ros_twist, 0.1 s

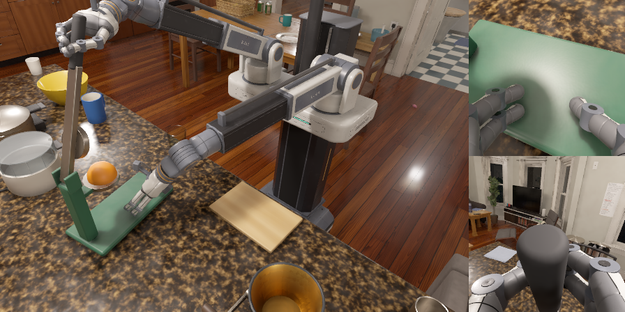R 855 -39 512, 84 54 -11, 55 -82 16, 0, tips 0 -6 145, 12 5 146, -12 3 146. L 801 -26 38, 40 -51 -76, -85 -52 -11, 47, tips 0 33 146, 12 -32 147, -12 -32 147. Camera 1118 632 750, -59 -52 -62, -67 74 2

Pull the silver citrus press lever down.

right_twist: {linear: {x: -0.146, y: -0.018, z: -0.067}, angular: {x: -0.24, y: -0.58, z: 0.64}}
right_gripper: {position: 0.000}
right_thumb: {thumb_x: 0.000, thumb_y: 0.049, thumb_z: -0.047}
right_index: {index_x: 0.000, index_y: -0.038, index_z: -0.029}
right_middle: {middle_x: 0.000, middle_y: -0.033, middle_z: -0.034}
left_twist: {linear: {x: 0.000, y: 0.000, z: 0.000}, angular: {x: 0.00, y: 0.00, z: 0.00}}
left_gripper: {position: 0.052}
left_thumb: {thumb_x: 0.000, thumb_y: 0.000, thumb_z: 0.000}
left_index: {index_x: 0.000, index_y: 0.000, index_z: 0.000}
left_middle: {middle_x: 0.000, middle_y: 0.000, middle_z: 0.000}
